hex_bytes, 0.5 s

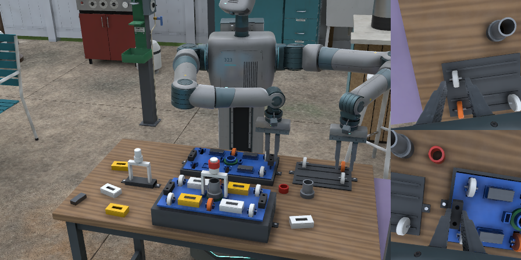R 274 924 1634, 0 100 0, -96 0 28, 21. L 532 914 1530, 0 100 0, -96 0 28, 40. Base. Camera 994, -2 44 90, 100 4 0

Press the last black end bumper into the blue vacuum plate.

7FD7FD945800800800FF58017F79177FE7FB7EEAF5800800800
